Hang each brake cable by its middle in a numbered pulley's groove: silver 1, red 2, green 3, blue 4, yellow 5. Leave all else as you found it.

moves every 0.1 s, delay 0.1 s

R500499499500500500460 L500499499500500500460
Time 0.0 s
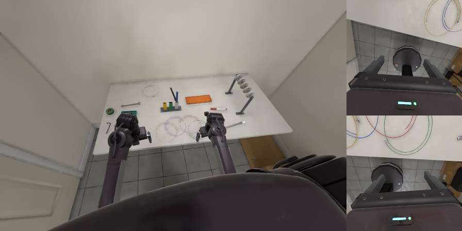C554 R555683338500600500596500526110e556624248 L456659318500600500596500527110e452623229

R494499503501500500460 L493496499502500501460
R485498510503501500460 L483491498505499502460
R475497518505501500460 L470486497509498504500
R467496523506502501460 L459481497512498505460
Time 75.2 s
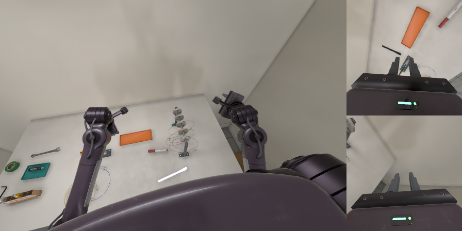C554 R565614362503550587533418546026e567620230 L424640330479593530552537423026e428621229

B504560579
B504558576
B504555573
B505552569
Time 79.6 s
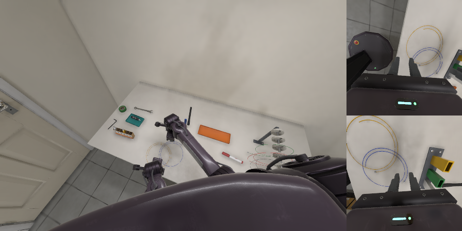C554 R500693342500600501514499599026e547622266 L478690293494598518515483597026e449622206

R497503500 L498509510490487496500
L499505506494493498500
L499502503497497499500
hold
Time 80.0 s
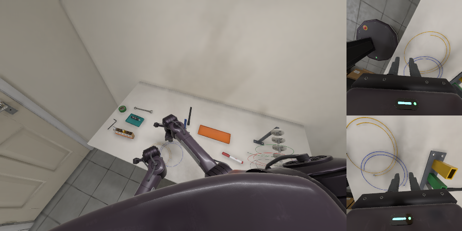C554 R498695342500600500514500599026e546621268 L477695298500600500493500600026e458623217

hold
L500499499
hold
Le494501500
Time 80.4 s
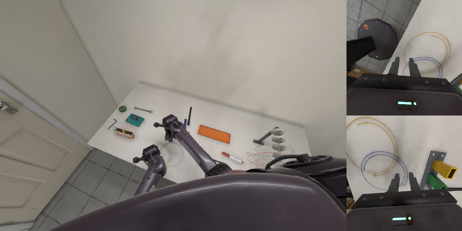C554 R498695343500600500514500599026e546621268 L477695299500600500493500600026e458623218

hold
R500501499 L499501499500500500494e493500499
R500509500 L501508499500499500500
R500517501 L503516499500497500500
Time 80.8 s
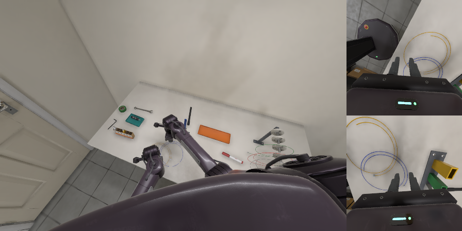C554 R498696343500600500514500599026e546621268 L477696299500600500493500600026e456624217

R500523501 L504523500501497500500
R500526501501500501500 L504525501501497500500e513498504
R500522500 L503522500e505500504
R500515499 L501515499500499500500e500501504
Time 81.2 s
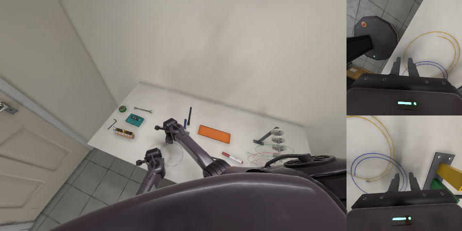C554 R498708344500600500514500599026e543620272 L479707299500600500488500599020e461623218

R500509498 L499509498e498500502
R500505499 L499505499e498500502
L500503500e499500502
R500503499500500500474 L500501500500500500480
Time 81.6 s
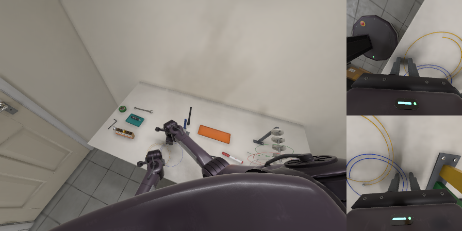C554 R498710344500600500514500599026e543619274 L479710299500600500488500599020e460623219

hold
hold
hold
hold
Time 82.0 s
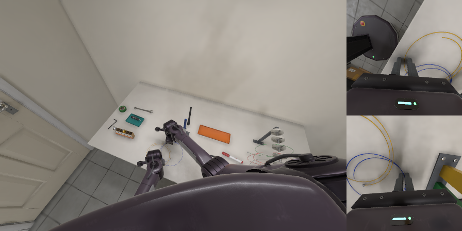C554 R498710344500600500514500599001e542619274 L479710300500600500488500599010e460623219

hold
L499500499
L497496501501502501500
L495490502502504502500
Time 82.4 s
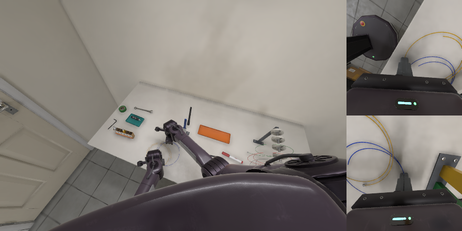C554 R498710344500600500514500599000e542619274 L478710300499600501489499599000e459623219

L494485504502506503500
L492482504502507504500
L490479505503509505500
L489476506503510505500
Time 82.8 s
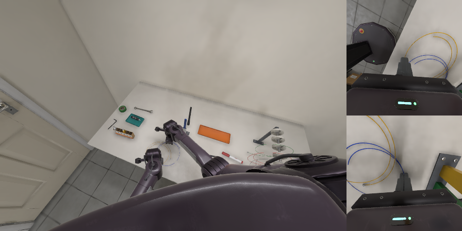C554 R498710344500600500514500599000e542619274 L475702302494600505500495600000e452624219

L488473507503511506500
L487472508503513506500
L487472510502514506500
L487472512502515507500
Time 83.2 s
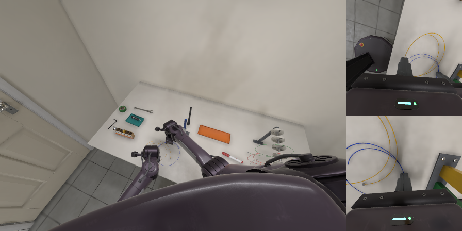C554 R498710344500600500514500599000e543619274 L470691305487599511517492598000e442624220

L487472514503517507500
L488473516503518507500
L488473518503519507500
L488474519502520507500
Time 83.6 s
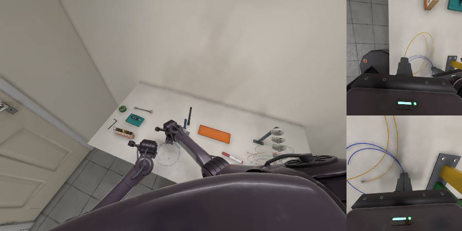C554 R498710344500600500514500599000e543619274 L465679312481596519543491590000e430622226

L488474521502522507500
L488474522503522507500
L488474523503522508500
L488475523502522509500
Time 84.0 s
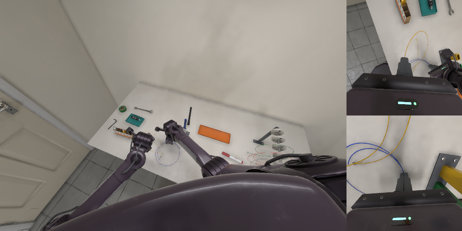C554 R498710344500600500514500599000e543619274 L459668321478593530571494570000e423619230

L489475523501522510500
L490475522501522510500
L491474522500523510500
L492475521499523511500
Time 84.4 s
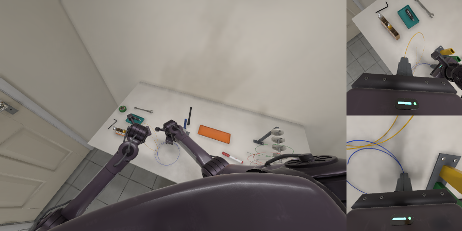C554 R498710344500600500514500599000e543619274 L454657331477589539591505542000e419617234

L493474521498523511500
L494474522497523511500
L495475522496524511500
L496475521496524512500
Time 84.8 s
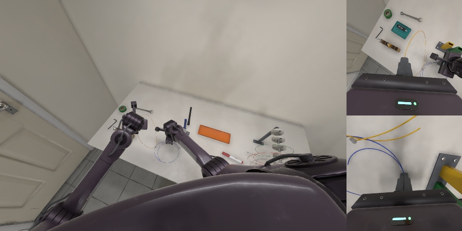C554 R498710344500600500514500599000e543619274 L451646341477587544597522507000e421617238

L497475520496524512500
L497474521495524512500
L496475521495525512500
L496475521495524512500
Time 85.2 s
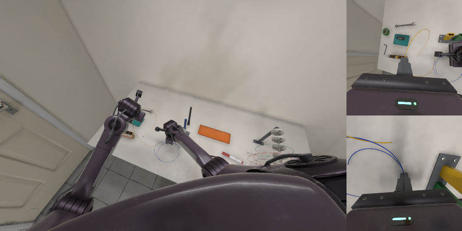C554 R498710344500600500514500599000e543619273 L448633351478586547585540465000e429617247

L497476519496523512500
L497477518496522511500
L497480516496519510500
L498483514497516509500
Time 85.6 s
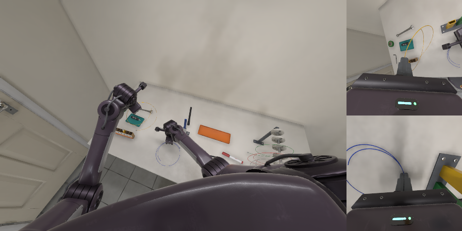C554 R498710344500600500514500599000e543619273 L447625359480585548563549440000e433615254

L498486511498513507500
L499489508499510505500
L499492505499507503500
L499495503499504502500
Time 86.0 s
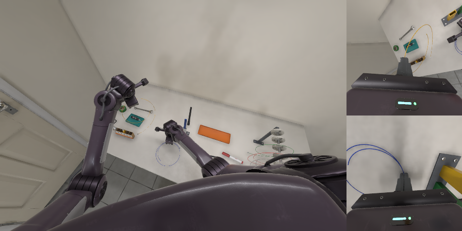C554 R498710344500600500514500599000e543619273 L446619364481585549545552428000e436612260

L500497501500502501500
hold
hold
hold
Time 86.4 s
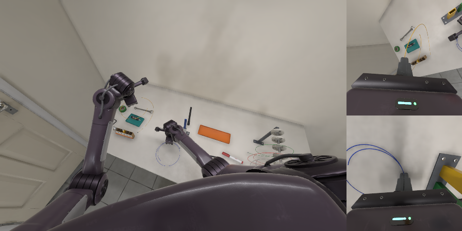C554 R498710344500600500514500599000e543619273 L446618364481585549543552427000e436611261

hold
hold
L501500500
hold
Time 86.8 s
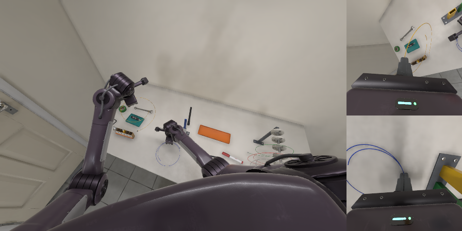C554 R498710344500600500514500599000e543619273 L446618364481585549544552427000e436611261

hold
hold
hold
hold
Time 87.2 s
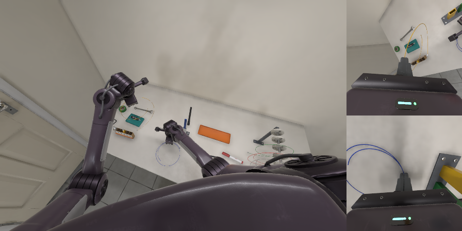C554 R498710344500600500514500599000e543619273 L446619364481585549544552427000e436611261

hold
hold
hold
hold
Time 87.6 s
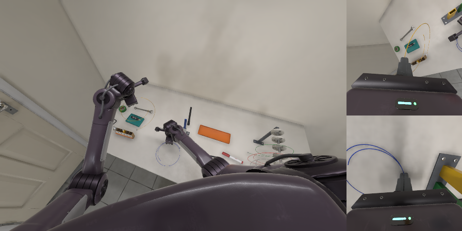C554 R498710344500600500514500599000e543619273 L446619364481585549544552427000e436611261

hold
hold
hold
hold
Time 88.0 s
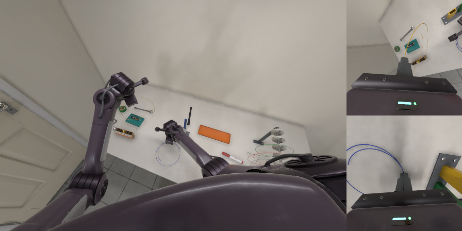C554 R498710344500600500514500599000e543619273 L446619364481585549544552427000e436611261

hold
hold
hold
hold
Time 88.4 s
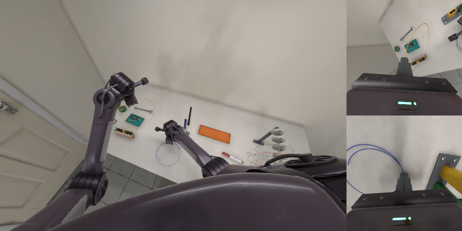C554 R498710344500600500514500599000e543619273 L446619364481585549544552427000e436611261

hold
hold
hold
hold
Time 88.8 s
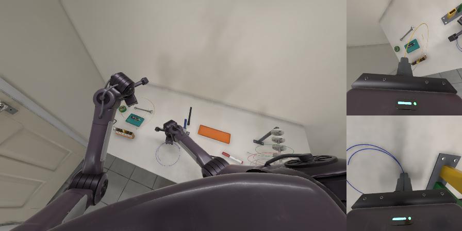C554 R498710344500600500514500599000e543619273 L446619364481585549544552427000e436611261

hold
R501503499500500500526
hold
hold
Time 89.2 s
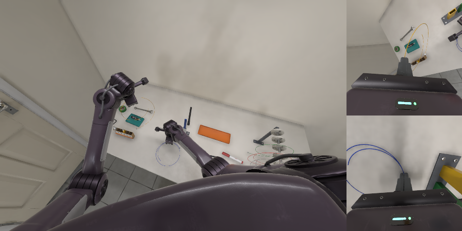C554 R498710344500600500514500599000e543619273 L446618364481585549544552427000e436611261

hold
hold
hold
hold
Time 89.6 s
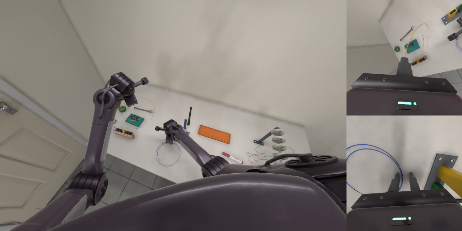C554 R498710344500600501514499599025e543619273 L446619364481585549544552427000e436611260

R501496491500502500500
R502487489499506500500
R502477491500513500500
R503475488500520500500
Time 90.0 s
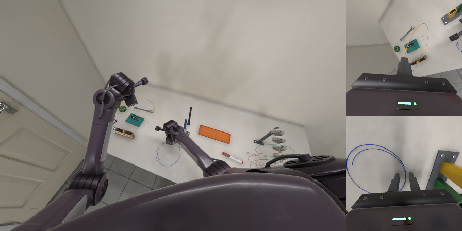C554 R499706342500600500521500598026e544620270 L446618364481585549544552427000e436612260

R504479484500526500500
R505485481500532500500
R505490479500536500500
R505492478500537500500
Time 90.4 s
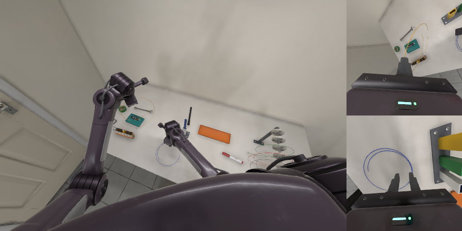C554 R500698335500600500560500580026e547623260 L446619364481585549544552427000e436611260

R505493478500537500500
R505494479499538500500
R505495479499538500500
R505496479500537500500e497500487
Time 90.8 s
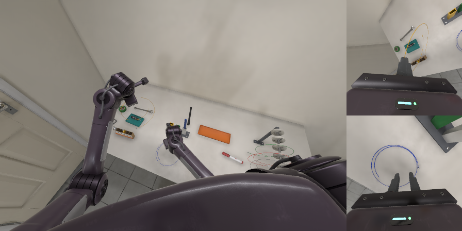C554 R503695325499600500596501528026e548624250 L446619364481585549544552427000e436611261

R505497478500537500500e496499487
R505498478500537499500e495499488
R505500478500537499500e493498487
R505502478500537500500e493498486
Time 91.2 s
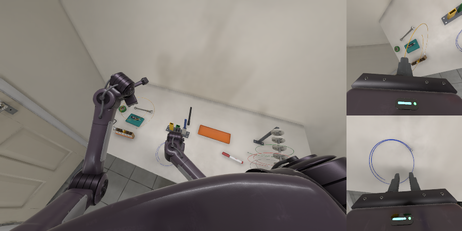C554 R505695317500600500598500478026e547623245 L446619364481585549544552427000e436611261

R505502481500534500500e498498487
R505501484500529500500e503499490
R504500488500521500500e502499493
R502501492500513500500e501500497
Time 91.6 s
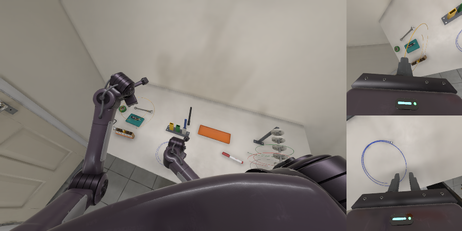C554 R507695309500600500574500433026e547622237 L446618364481585549544552427000e436611261

R501500496500507500500e501500500
hold
hold
hold
Re504501503
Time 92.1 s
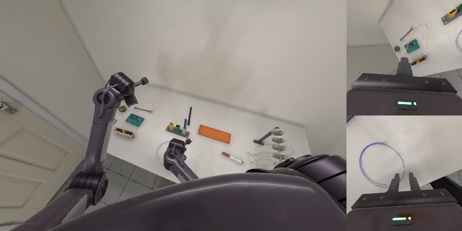C554 R507695308500600500570500428026e548622237 L446618364481585549544552427000e436611261

Re510501503
Re513501503
R501500499500500500494e513501503
R501505499e506501501
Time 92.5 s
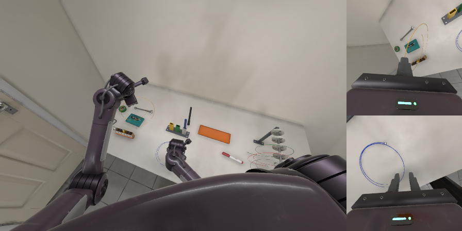C554 R507696308500600500570500428026e553623238 L446619364481585549544552427000e436611261

R500513499500501500500e495500498
R500521500e486498496
R501525500500502501500e482498497
R501524499e487499499
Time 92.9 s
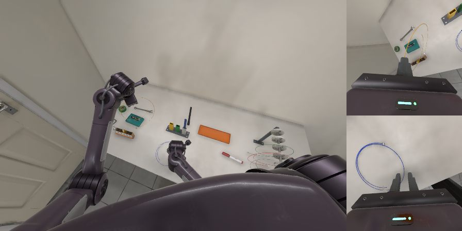C554 R507701308500600500569500428020e551623237 L446619364481585549544552427000e436611261

R501518499500501500500e495500503
R501511500e498500504
R501507500e498500503
R500504499
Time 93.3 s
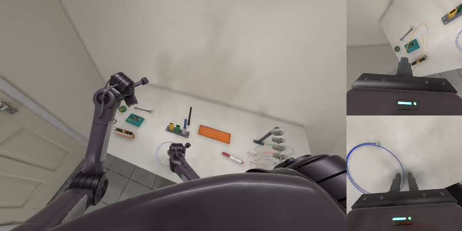C554 R507710308500600500568500427020e548622237 L446619364481585549544552427000e436611261

R500502499500500500481
hold
L500500500
hold
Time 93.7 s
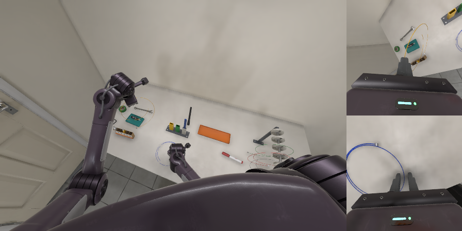C554 R507710309500600500568500426020e547622237 L446619364481585549544552427000e436611261

hold
hold
hold
hold
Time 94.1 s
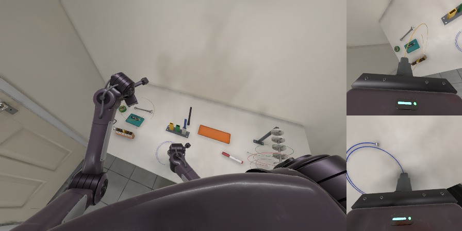C554 R507710309500600500568500426000e547622237 L446619364481585549544552427000e436611261

hold
R502498500502498500500
R503491500505496500500
R504481501508495500500
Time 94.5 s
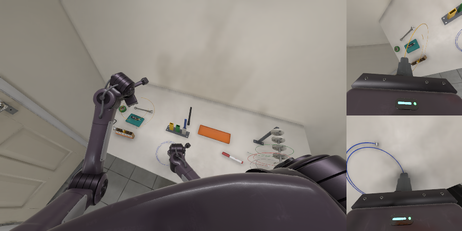C554 R508709308500600502569501428000e550622235 L446619364481585549544552427000e436611261

R505473502510493500500
R507467503511490499500
R508463504512487498500
R510460506512483497500
